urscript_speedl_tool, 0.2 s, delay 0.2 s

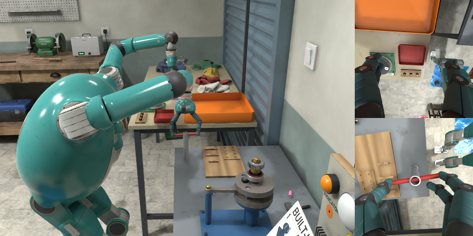R 24 594 1260, 1 97 -24, -100 2 6, 82, tips 0 -53 145, 12 57 146, -12 35 146. L -35 473 1639, 1 100 0, 1 0 -100, 126, tips 0 75 145, 12 -74 147, -12 -74 147. Base. Camera 726, -1 38 92, 100 2 0

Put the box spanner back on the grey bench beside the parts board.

speedl(in_tool([-0.005, 0.000, 0.020, 0.00, 0.00, 0.00]), a=5) # right
rq_move(119) # right
set_thumb([0.000, 0.000, 0.000]) # right
set_index([0.000, 0.000, 0.000]) # right
set_middle([0.000, 0.000, 0.000]) # right
speedl(in_tool([0.000, 0.000, 0.000, 0.00, 0.00, 0.00]), a=5) # left
rq_move(0) # left
set_thumb([0.000, 0.000, 0.000]) # left
set_index([0.000, 0.000, 0.000]) # left
set_middle([0.000, 0.000, 0.000]) # left
set_base([0.000, 0.000, 0.00])
